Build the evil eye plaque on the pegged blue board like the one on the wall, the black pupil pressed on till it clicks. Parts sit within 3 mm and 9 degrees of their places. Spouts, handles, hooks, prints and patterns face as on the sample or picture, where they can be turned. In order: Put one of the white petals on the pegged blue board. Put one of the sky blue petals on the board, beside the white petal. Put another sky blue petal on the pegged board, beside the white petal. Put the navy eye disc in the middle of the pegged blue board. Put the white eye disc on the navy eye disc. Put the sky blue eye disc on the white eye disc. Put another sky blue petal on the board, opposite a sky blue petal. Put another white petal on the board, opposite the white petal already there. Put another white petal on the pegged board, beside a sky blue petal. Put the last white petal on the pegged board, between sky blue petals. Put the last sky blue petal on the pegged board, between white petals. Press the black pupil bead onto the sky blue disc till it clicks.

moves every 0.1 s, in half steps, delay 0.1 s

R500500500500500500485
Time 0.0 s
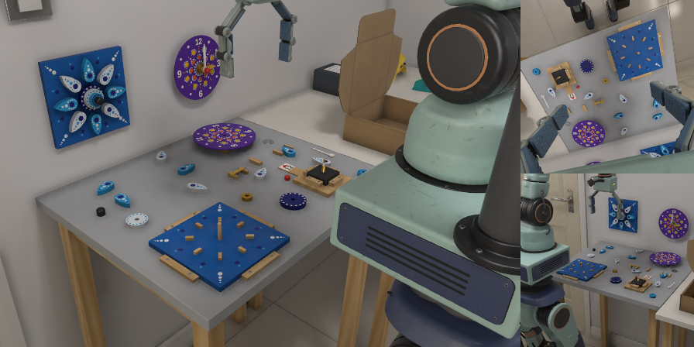C529 R501566466499600500430499428138e549451409

R506506507500506500500
R517516521500516500471
R527528537500524500500
R537538550500530500474
R542548557500534500500
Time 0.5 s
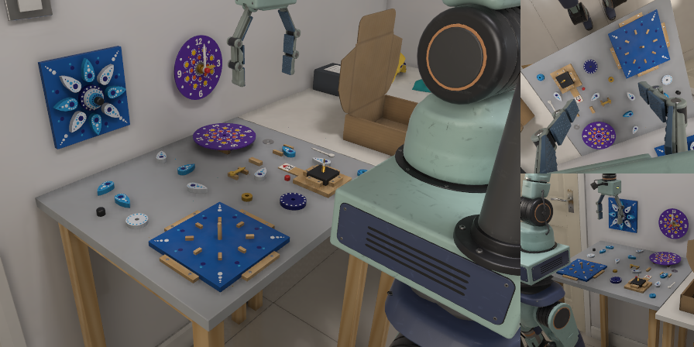C529 R505570472499600500421499439107e548452412

R546552558500534500476
R544552558502534501500
R543552559502536501476
R544554558501534498500
R542556557501534498500
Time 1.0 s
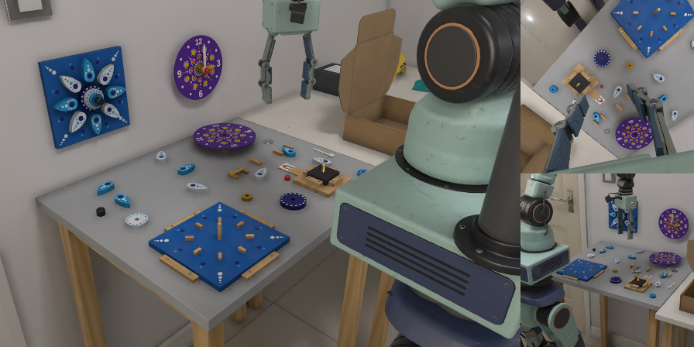C529 R517585488499600500405499468068e544457425

R542558557502534501500
R541556554502534501500
R541558554503534499500
R539558553501534498500
R540560551500534500500
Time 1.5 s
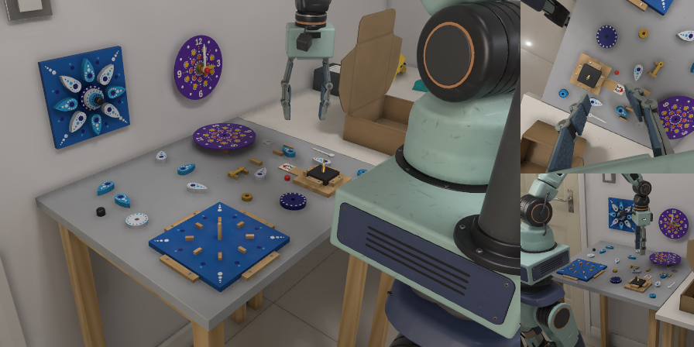C529 R528601504500600500400500500065e541468441

R538564551502534501500
R537566548502536501500
R534568546502534501500
R530570540503534499500
R525568531503534499500
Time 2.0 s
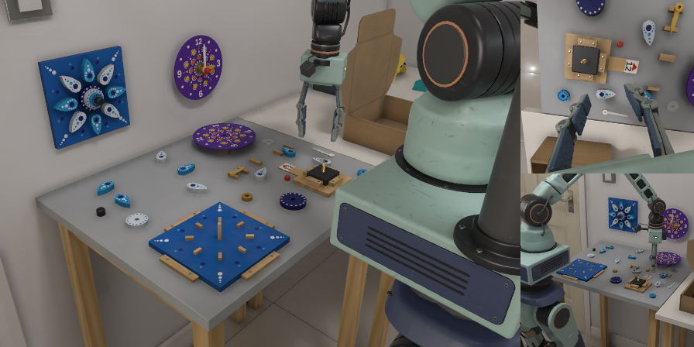C529 R538619517499600499406499533065e541483457

R515556520503530499500
R507540510502524501500
R501520503502514501500
R500508500
hold
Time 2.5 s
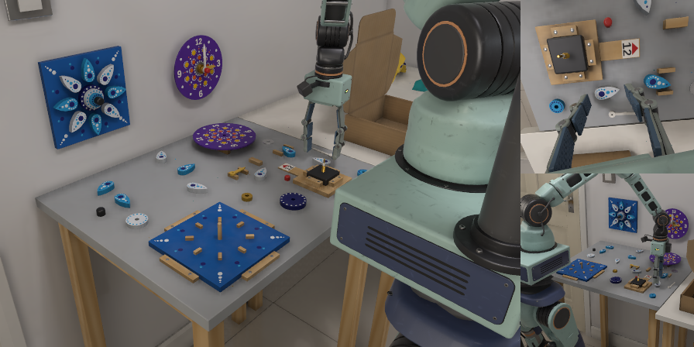C529 R541630521499600500415499553065e540494464

R500500500500500500500
hold
R500506500
R500516500
R502524501
R502526501
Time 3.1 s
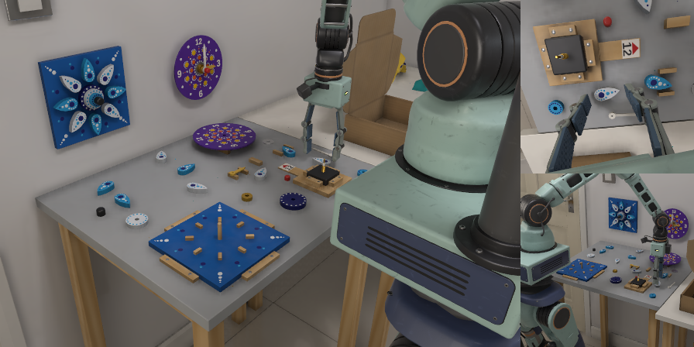C529 R541632521499600500415499553065e540495465

R500520500
R501512498
R501506498
R500502500
R500500500500500500477
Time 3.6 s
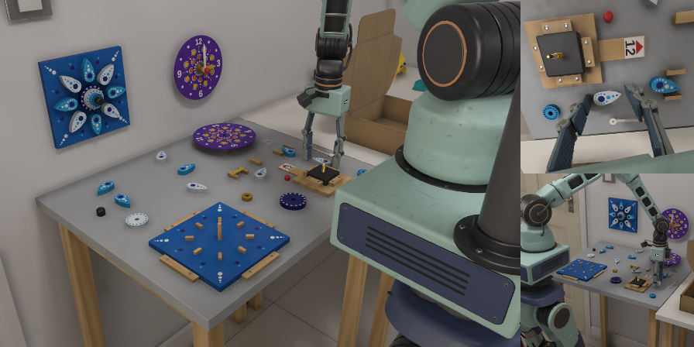C529 R541637521499600500415499553065e540498466

hold
hold
hold
hold
R500488500
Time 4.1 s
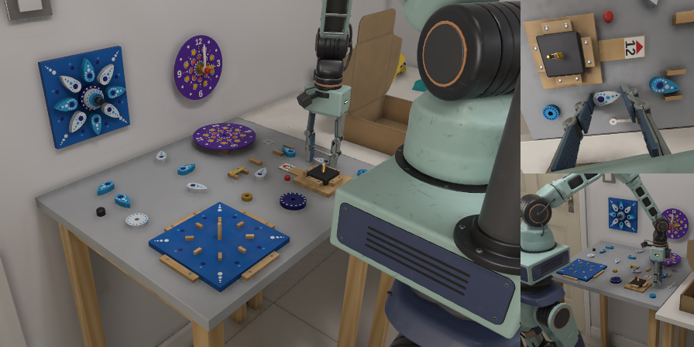C529 R541637521499600500415499553050e540498466

R500470500
R497448497500498500500
R491430491500494500500
R475430473498490499500
R459440450498488499500
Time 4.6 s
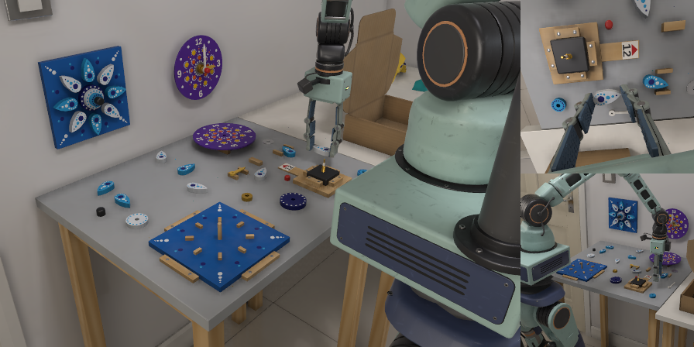C529 R541626520499600501414499551050e540490462

R444454435500488500500
R438464430500486500500
R438474430498486499500
R437480427498488499500
R435486426498488499500
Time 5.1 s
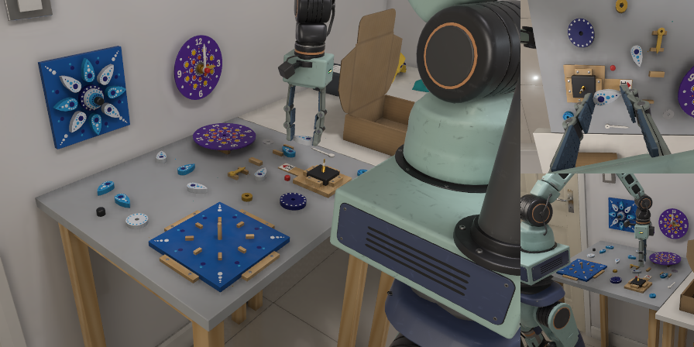C529 R526614503499600501408499540050e533476447

R435488426498486499500
R435492426498486499500
R436494424499486502500
R434496423499486502500
R434498423500486500500
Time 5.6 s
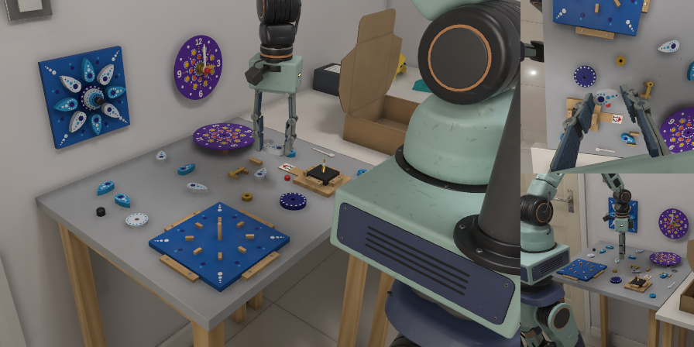C529 R508611482500600501404499528050e526470434

R433502425500488500500
R434504423498488499500
R434506423497486501500
R434510423499486502500
R437514427500486500500
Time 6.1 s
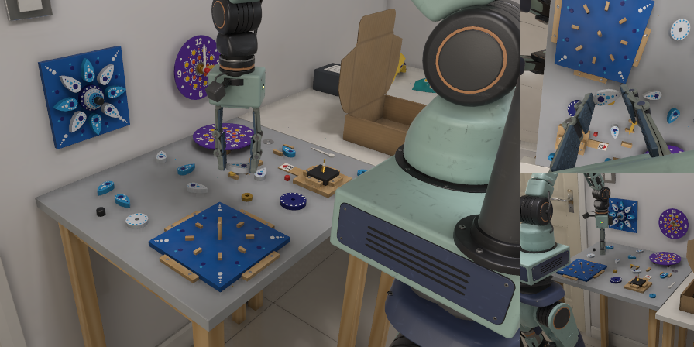C529 R490611461500600500401500516050e518468422

R435516426500486500500
R436524429499486502500
R438532430499486502500
R452544443500486500500
R468556463500486500500
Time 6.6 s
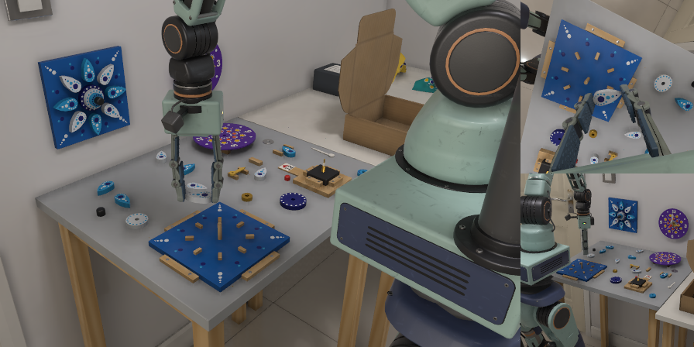C529 R472617441500600500400500502050e507472412

R484556482499488502500
R495540496499492502500
R500522500499494502500
R500508500
hold
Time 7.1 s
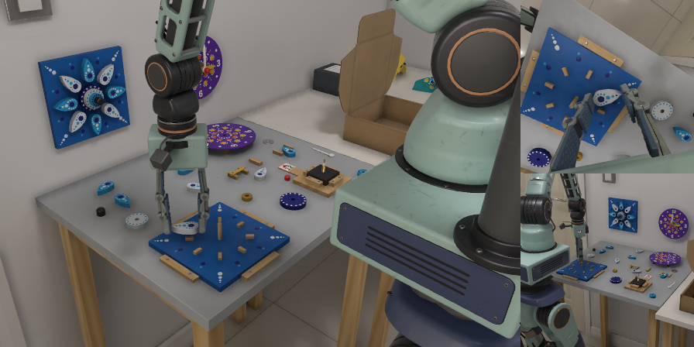C529 R468629435500600500400500492050e499481413

hold
hold
R503504499
R503510497500502500500
R503512497
R501512498
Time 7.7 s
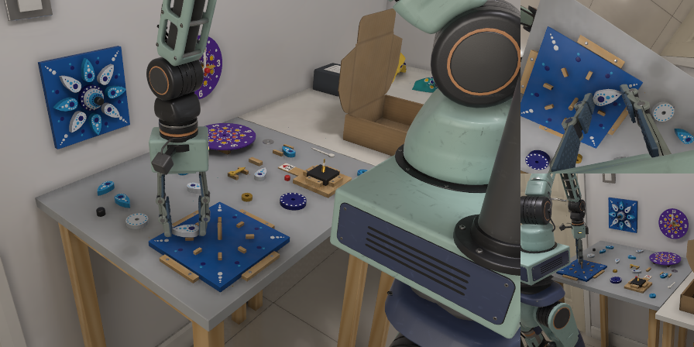C529 R468631435499600500400499493050e499481414

R501512498
R500510500
R500508500
R500506500
R500504500
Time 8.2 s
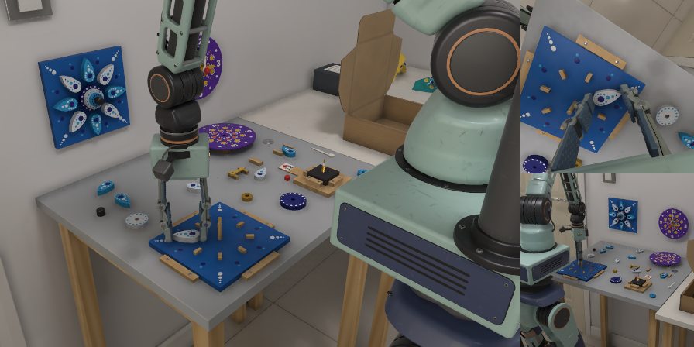C529 R469633435499600500400499493050e497483415

hold
hold
R500500500500500500510
R500500500500500500506
hold
hold
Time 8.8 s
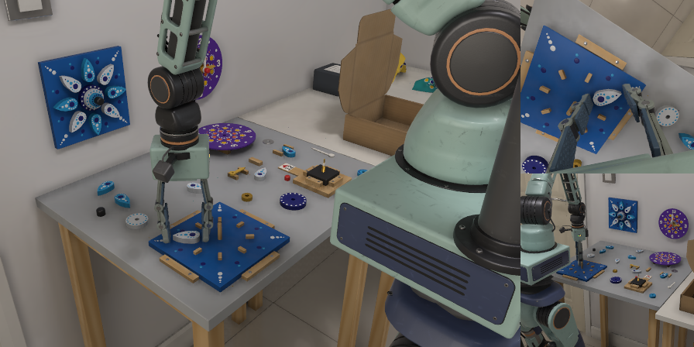C529 R469634435499600500400499493057e497484415

hold
hold
R500482500
R496462505500498500505
R479458521502490501500
R457466540504480502509
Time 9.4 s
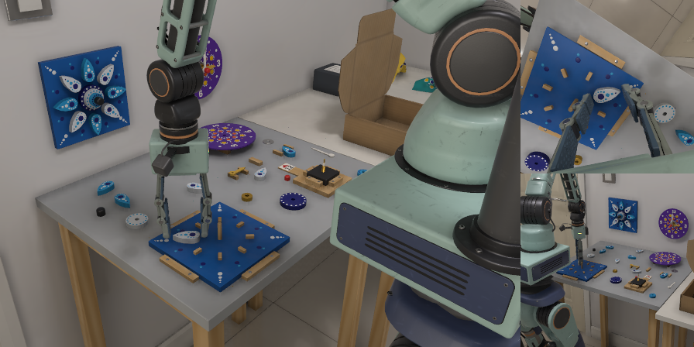C529 R468630435499600500400499492056e499481414

R445478552505474502500
R441484557506468505500
R443490557508464506500
R444494556508464506500
R438496558508464506500
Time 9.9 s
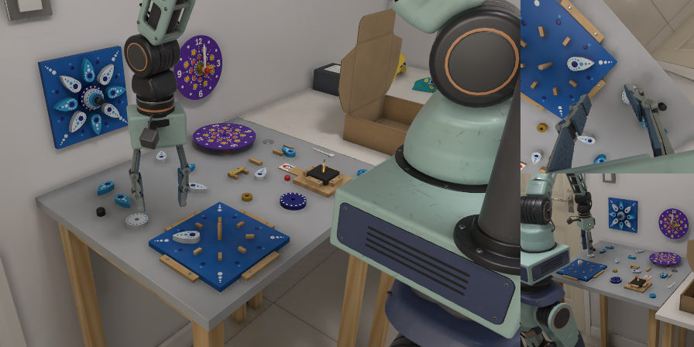C529 R454624448495600505406497467065e499482417

R441498557506466505500
R441500557508466506500
R442502555507466508500
R440502554507464508500
R441504557508464506500
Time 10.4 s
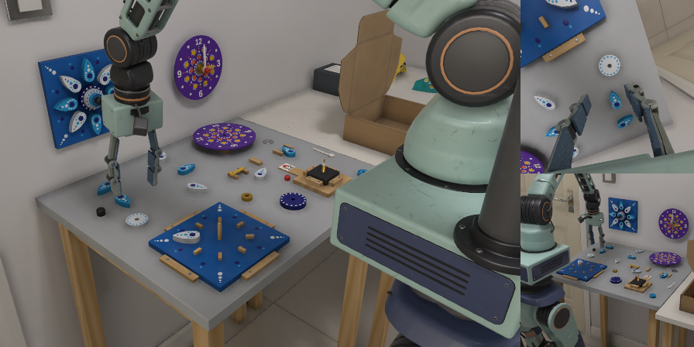C529 R438623464488599509422496437065e498490426

R439506556508464506500
R441508557506466505500
R445512554506466505500
R447518548507466508500
R463522532506470507500
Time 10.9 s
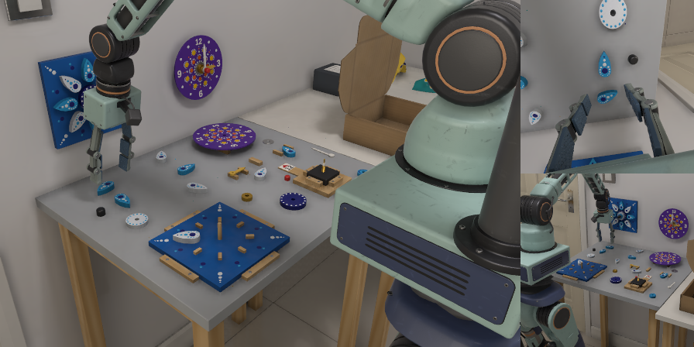C529 R422625479481598510448498415065e496504437

R484522517505478504500
R493514506
R498504499501498503500
hold
hold
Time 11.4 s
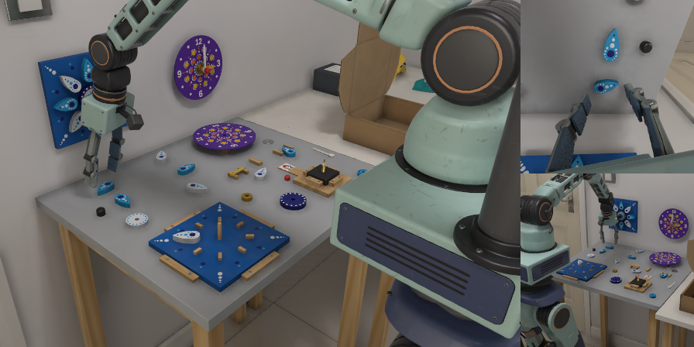C529 R417629484476597509462500407065e496512442

R503512499
R505524498
R505530498
R503526499
R500518500
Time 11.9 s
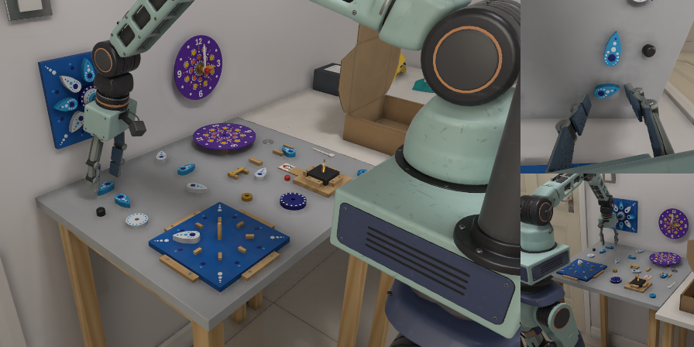C529 R418633484476597510462500407065e496514442

R498510499
hold
hold
R500500500500500500477
hold
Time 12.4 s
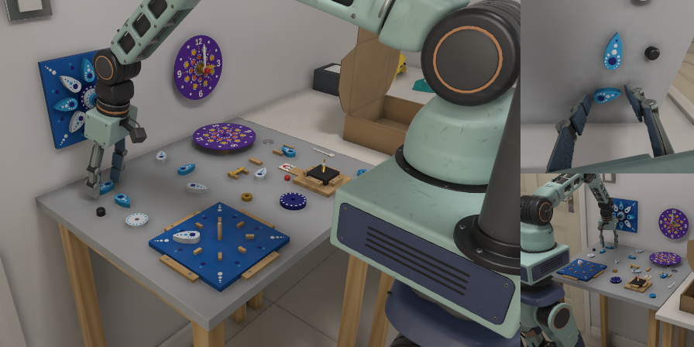C529 R417636484476596510462500407065e495516442

hold
hold
hold
hold
R502498501
R503482499
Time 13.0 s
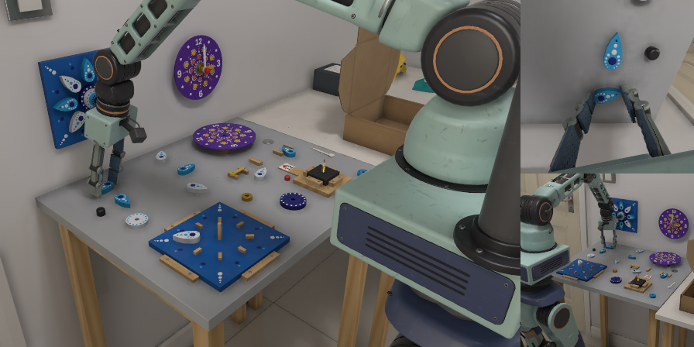C529 R417636483476596510462500407050e495516442

R508464493
R525458474500504500500
R544462452500506500500
R557470438500508500500
R564478432499510497500
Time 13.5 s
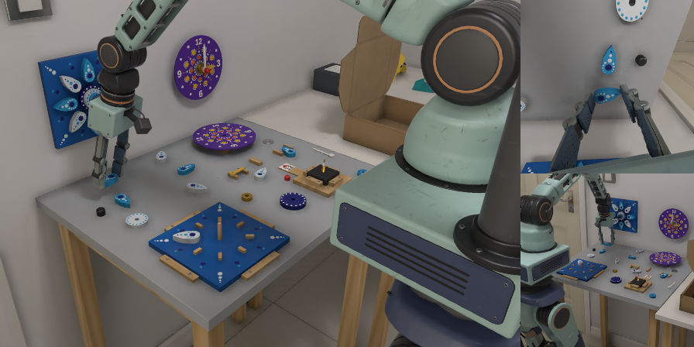C529 R423628478475596511460500408050e498503439

R567486430499510497500
R567490430499510497500
R568492428498510499500
R565496431498510499500
R566498427499510497500
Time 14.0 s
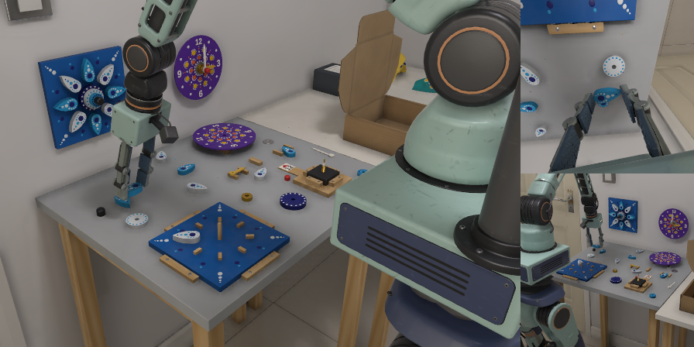C529 R441623459476596513452500412050e502485427

R565498431501510498500
R567500430501512498500
R567504430498512499500
R566506429498510499500
R564508432499510497500
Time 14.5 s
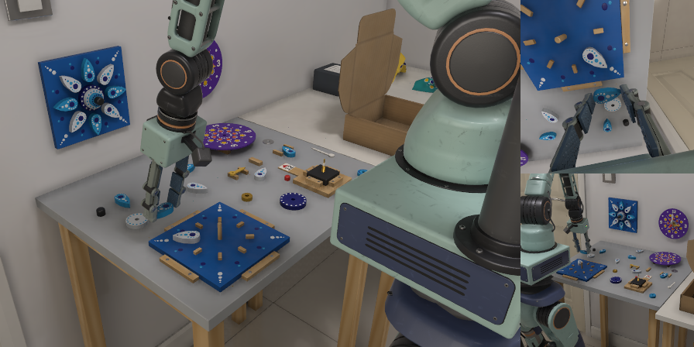C529 R460623439478596515443500418050e504475412

R560512435501510498500
R552516445500510500500
R533520467498508499500
R516522483499506497500
R505514494
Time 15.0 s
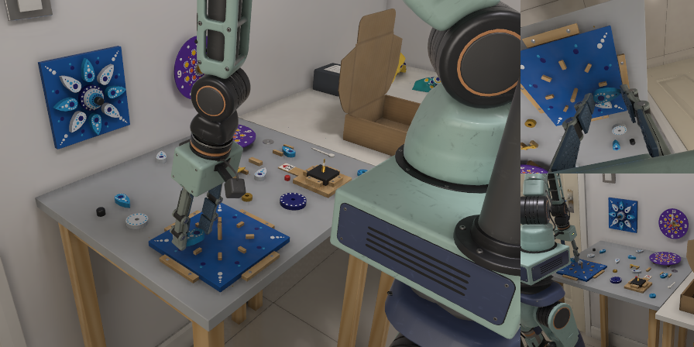C529 R474627424479596517435500424049e502474400

R501504498
hold
hold
R500502500
R500506500
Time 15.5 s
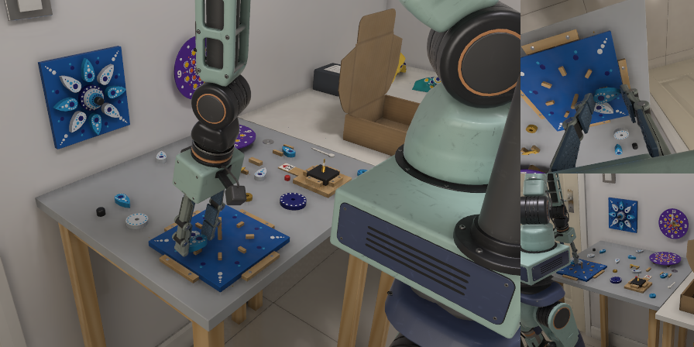C529 R475629424481597517434500425049e500475400

R500508500
R500510500
R500510500
R500512500
R500510500
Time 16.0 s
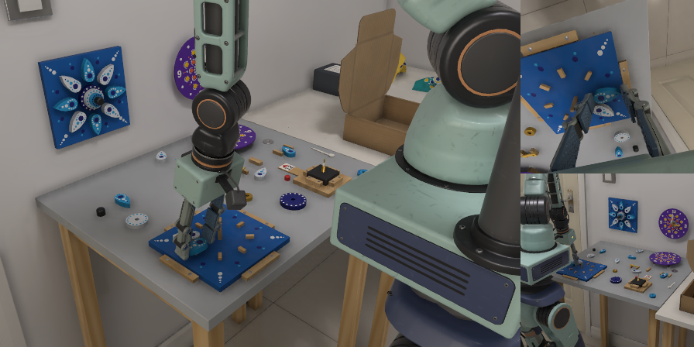C529 R475631424481597517434500424049e499477400

R500508500
R500506500
R499504502
hold
hold
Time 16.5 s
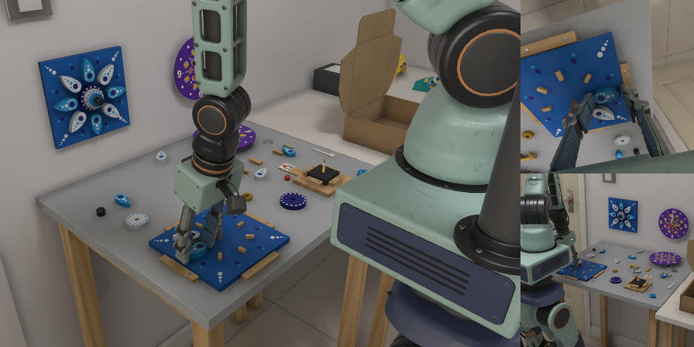C529 R475633424480597517434500424050e497479401

hold
R500500500500500500510
R500500500500500500506
hold
hold
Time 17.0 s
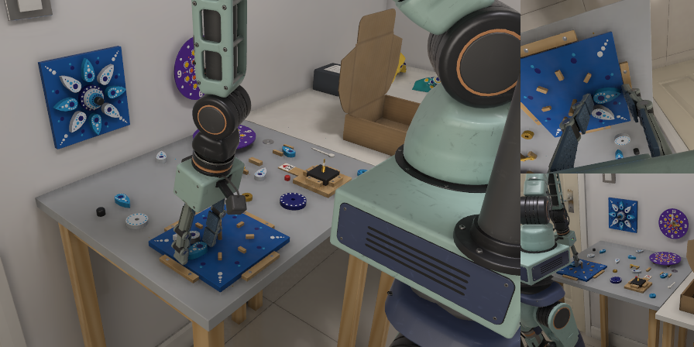C529 R475633424480597517435500424056e497479401

hold
hold
R500482500
R502460501500500500505
R504438506501494498500
R508430517499484497509
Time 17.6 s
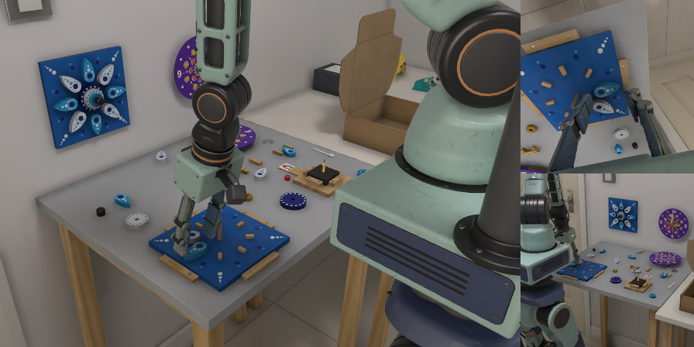C529 R475627424480597517435500424058e500475400

R519440546500478496500
R531458576499474493500
R536476589499472493500
R538484594498472495500
R538490594498474495500
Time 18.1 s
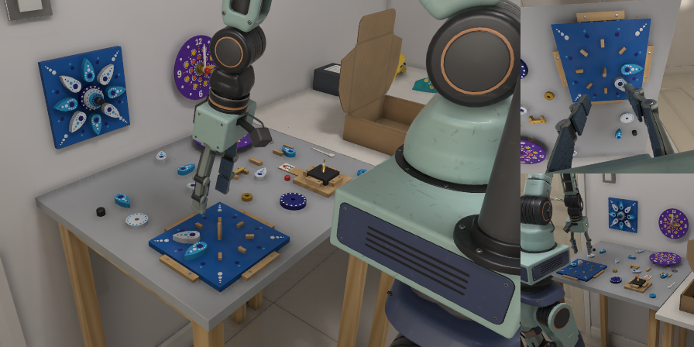C529 R482615441482598512454503411065e518464413

R540494595501474494500
R539498593501474494500
R539502593500474496500
R540504595500474496500
R540506595501474494500
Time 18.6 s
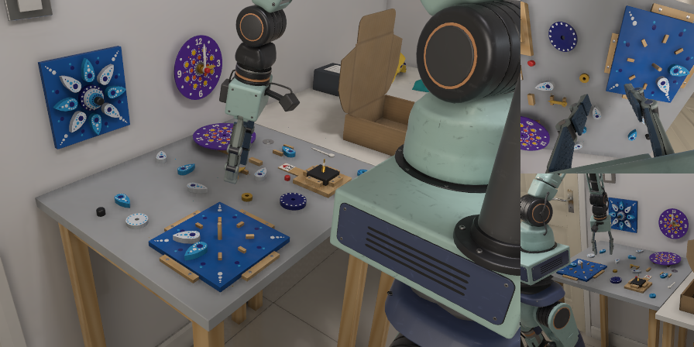C529 R493614467484598508479504402065e536467437

R539506593501474494500
R538508594501472494500
R539510593501472494500
R541512593501474494500
R538514590500474496500
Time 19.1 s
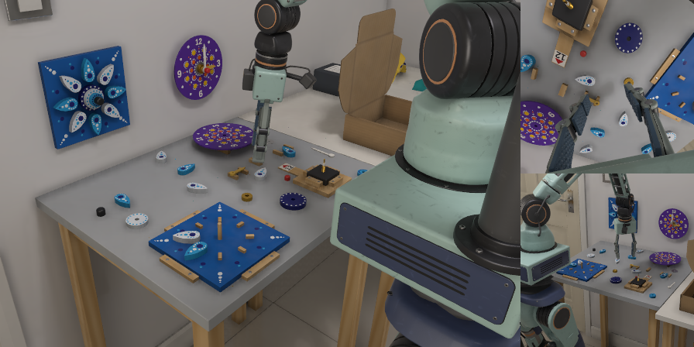C529 R503616493489599504505504400065e550476454

R537514592500474496500
R538518594501472494500
R538520590501474494500
R536524589501474494500
R537528587501474494500
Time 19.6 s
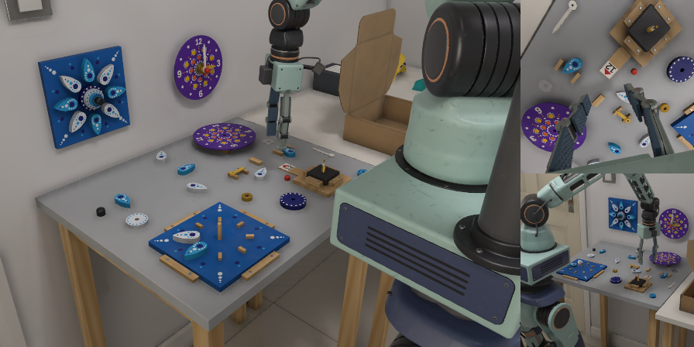C529 R514620518494600500530502405065e560491466

R532534579503472495500
R524534562502474495500
R516532538502478495500
R504526515502484496500
R500516504
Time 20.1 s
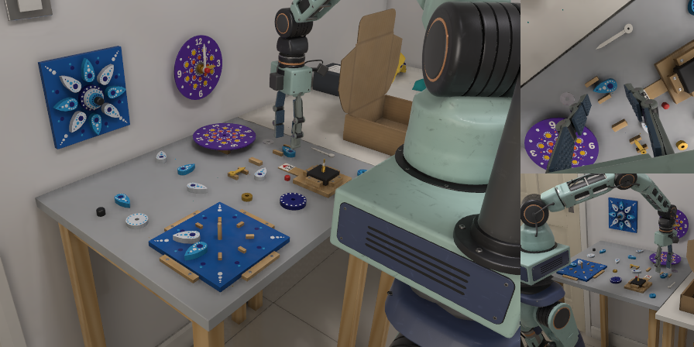C529 R520629534499600499552500414065e561508474

R499504502503498499500
hold
hold
R500512500
R499522502
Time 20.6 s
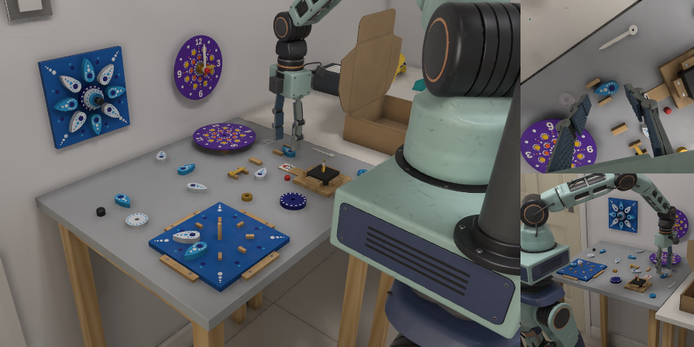C529 R520630535500600500554501416065e560510475

R499526502
R499522502
R500516500
R500510500
hold
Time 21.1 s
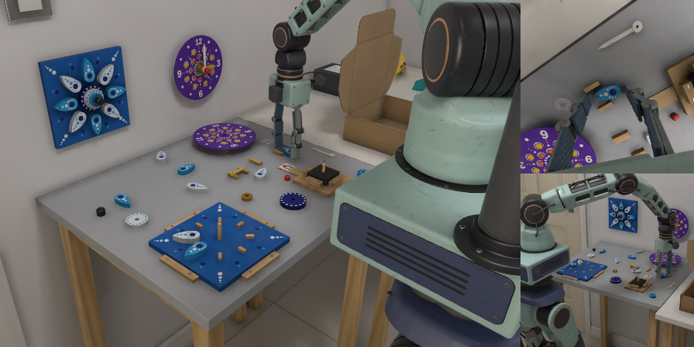C529 R520636535500600500554501416065e559514476

hold
R500500500500500500477
hold
hold
hold
hold
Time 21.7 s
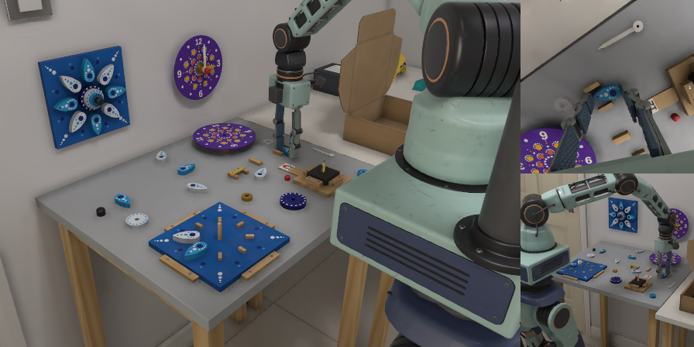C529 R520636535500600500554501416050e559514476

hold
R500496500
R499480497
R494464489
R483462466500498500500e506458487
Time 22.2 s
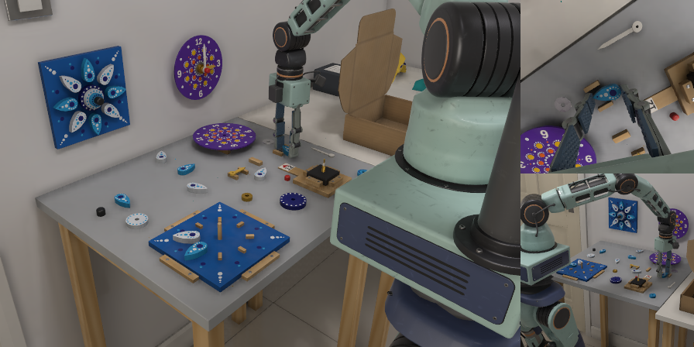C529 R520635535500600500554501416050e559513476

R467466443500494500500
R456474423498492499500
R449478410498492499500
R450484407498492499500
R450488407497492501500
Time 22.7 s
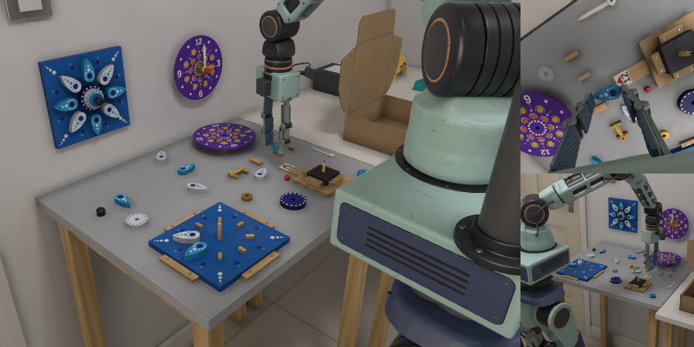C529 R511626518500600501558501418050e557499470

R447492405499492502500
R448494406500492500500
R450496407498492499500
R448498406497492501500
R448498408497492501500
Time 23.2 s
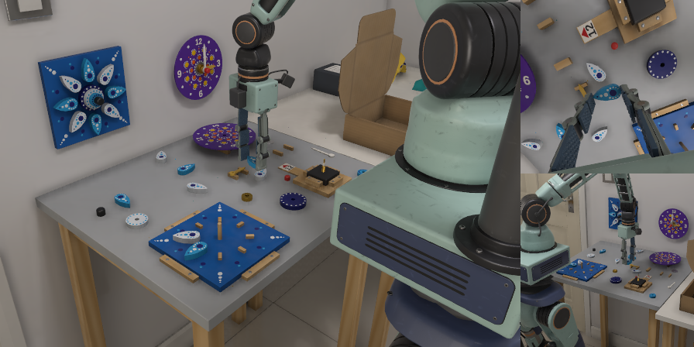C529 R497624492500600501564501423050e546488462

R448500408500492500500
R447502405500492500500
R448504406498492499500
R449506409498492499500
R450508407499492502500
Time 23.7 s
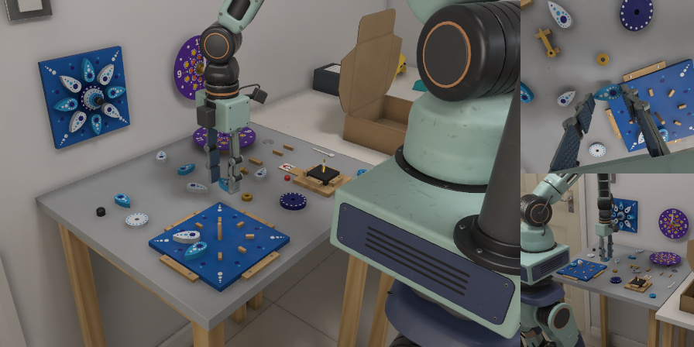C529 R483624466500600501569501428050e531483452

R456512418499492502500e453504472
R463516432500490500500e459510479
R476520456498492499500e468514488
R488520477e480512495
R496512494499498502500e493508501
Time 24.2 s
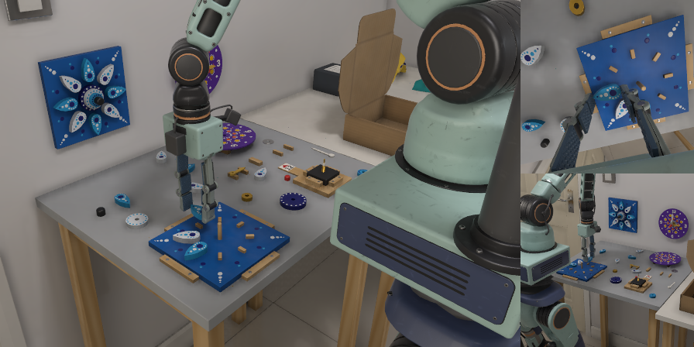C529 R472628446500600500575500434050e518484445

R500504500
hold
hold
hold
R499504502
R499508502
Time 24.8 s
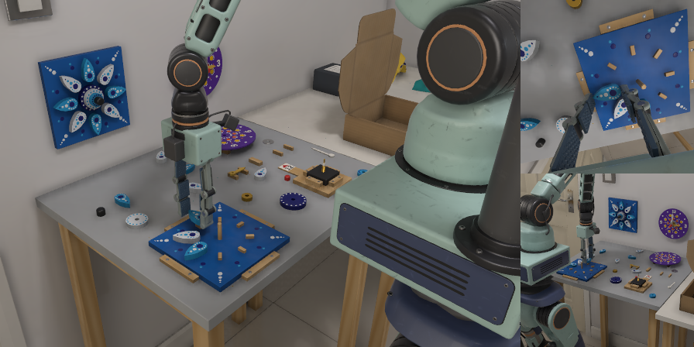C529 R472630445499600500575501434050e517485445

R499510502
R498510499
R498510499
R500510500
R500508500
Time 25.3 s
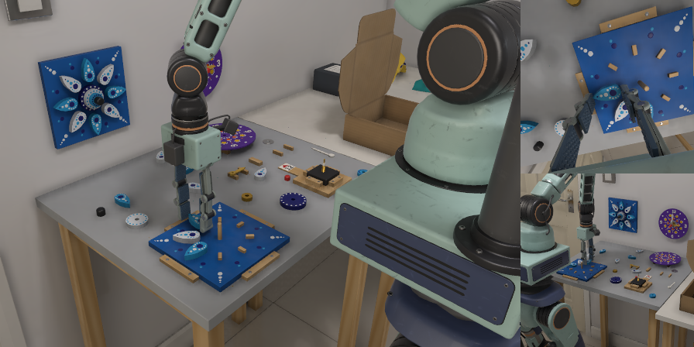C529 R472632446499600500575501434050e516487445

R500506500
hold
hold
hold
R500500500500500500510
R500500500500500500506
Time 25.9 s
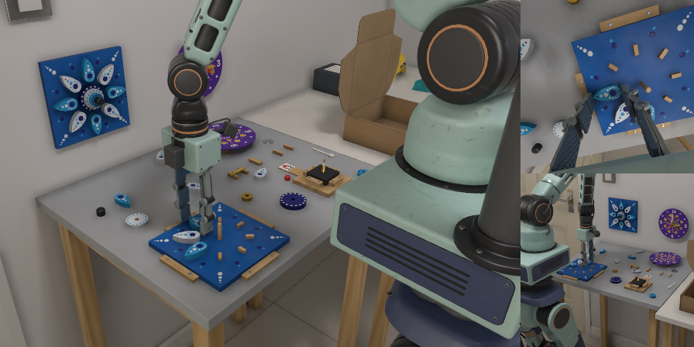C529 R471634446499600500575501434050e515488445

hold
hold
hold
hold
R500480500
R504460502500502500508
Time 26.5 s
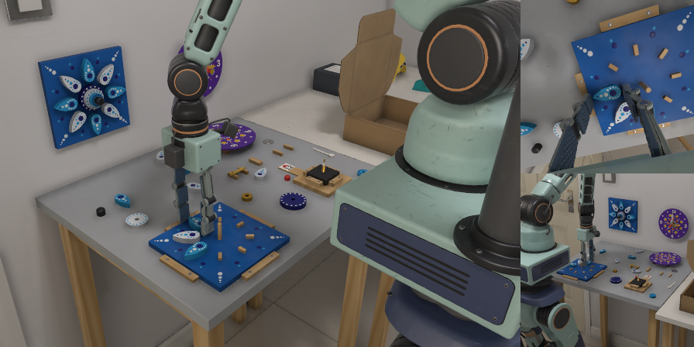C529 R472633446499600500575501434056e515488445

R517446510500508500500
R536444518500516500516
R557456533500524500500
R578474545498528499500
R587490551498530499500
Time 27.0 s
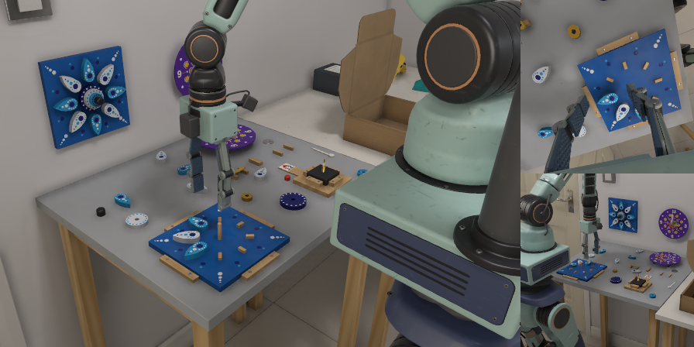C529 R481620451499600501565501424072e526477444

R588500549498530499500
R588506549500530500500
R588510549500530500500
R588514549501530498500
R582520546501528498500
